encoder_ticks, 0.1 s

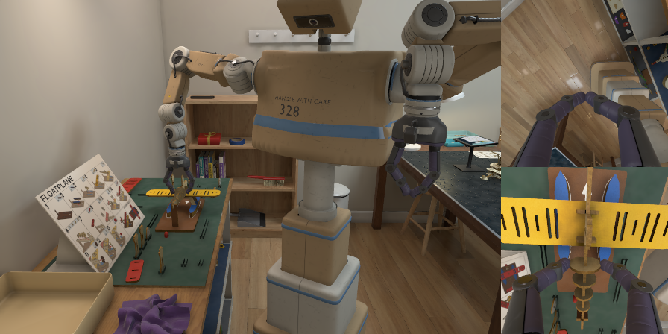R joints 50 108 -112 116 -29 -10 -32, 62 -549 117, 0 1 -100, -50 86 1, 40, tips 0 -28 146, 0 29 146. L joints 131 45 -115 114 -83 27 -116, 347 320 393, 0 0 -100, 0 -100 0, 0, tips 0 9 145, 0 -5 146. Torso joints 610. Base. Camera 1092 416 667, -81 -50 -31, -52 85 -1
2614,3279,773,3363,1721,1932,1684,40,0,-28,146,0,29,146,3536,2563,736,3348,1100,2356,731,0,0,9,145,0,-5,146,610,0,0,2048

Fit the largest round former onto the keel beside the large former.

2612,3268,761,3356,1736,1928,1684,26,0,-18,143,0,14,143,3536,2563,736,3348,1100,2356,732,0,0,6,144,0,-1,144,610,0,0,2048
